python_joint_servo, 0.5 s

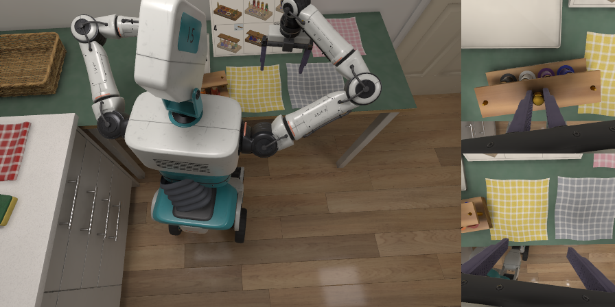R joints 143 58 -108 107 -55 108 -129, 356 -285 217, 0 0 -100, 0 -100 0, 128. L joints 117 25 -95 110 116 -88 102, 359 57 99, 0 0 -100, 31 -95 0, 23. Torso joints 205. Base. Camera -346 -195 1002, 40 6 -92, 12 -99 -2
right.servo_j([2.490, 1.007, -1.877, 1.869, -0.964, 1.887, -2.256])
right.gripper.move(0.128)
left.servo_j([2.049, 0.433, -1.663, 1.922, 2.017, -1.531, 1.772])
left.gripper.move(0.023)
torso.move(0.205)
base.move(0.000, 0.000, 0.000)

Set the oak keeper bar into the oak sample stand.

left.gripper.move(0.040)
